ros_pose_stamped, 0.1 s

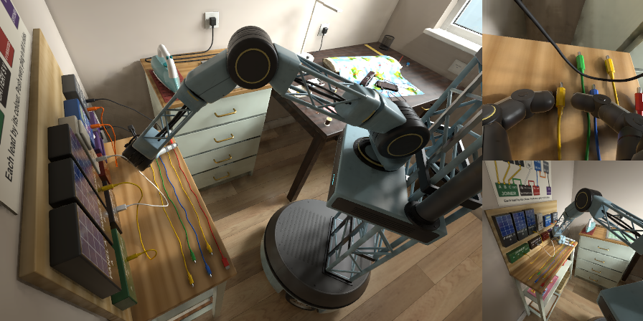R 921 172 750, 52 -56 -65, -65 -75 12, 20, tips 0 -23 157, 30 125 157, 0 20 160, -30 124 158. Base. Camera 335 702 1519, 18 -64 -75, -92 -37 10
pose: {position: {x: 0.9205, y: 0.1723, z: 0.7500}, orientation: {x: 0.858, y: -0.295, z: 0.369, w: 0.200}}
gripper: {position: 0.0197}
thumb: {thumb_x: 0.0000, thumb_y: -0.0226, thumb_z: 0.1573}
index: {index_x: 0.0303, index_y: 0.1246, index_z: 0.1568}
middle: {middle_x: 0.0000, middle_y: 0.0204, middle_z: 0.1602}
ring: {ring_x: -0.0303, ring_y: 0.1241, ring_z: 0.1576}
base: {forward: 0.0000, left: 0.0000, turn_left: 0.000}

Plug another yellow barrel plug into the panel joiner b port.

pose: {position: {x: 0.9207, y: 0.1725, z: 0.7468}, orientation: {x: 0.856, y: -0.300, z: 0.373, w: 0.193}}
gripper: {position: 0.0128}
thumb: {thumb_x: 0.0000, thumb_y: -0.0186, thumb_z: 0.1583}
index: {index_x: 0.0303, index_y: 0.1242, index_z: 0.1572}
middle: {middle_x: 0.0000, middle_y: 0.0159, middle_z: 0.1602}
ring: {ring_x: -0.0303, ring_y: 0.1250, ring_z: 0.1567}
base: {forward: 0.0001, left: 0.0000, turn_left: 0.000}
